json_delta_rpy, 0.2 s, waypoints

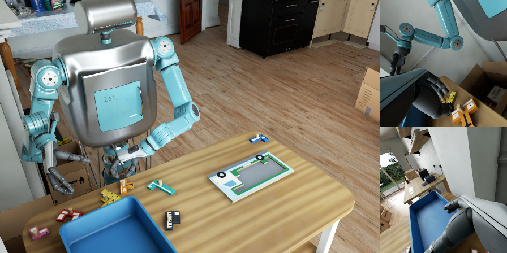R 465 -283 1023, 53 67 -52, 67 -71 -23, 96, tips 15 -12 123, 21 106 124, 4 106 125. L 367 -111 874, -8 -31 -95, 25 92 -32, 25, tips 15 -27 124, 21 -67 126, 4 -66 125. Base. Camera 1310 -431 1706, -70 47 -54, 55 83 0

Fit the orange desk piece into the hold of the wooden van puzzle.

{"right": {"position": {"x": 0.2, "y": -0.1, "z": -0.1}}, "left": {"position": {"x": -6.0, "y": -0.7, "z": -14.0}, "rotation": {"roll": 0.0, "pitch": 0.2, "yaw": -0.1}, "thumb": {"thumb_x": 0.2, "thumb_y": 0.0, "thumb_z": 0.0}, "index": {"index_x": 0.0, "index_y": 0.1, "index_z": 0.0}}}
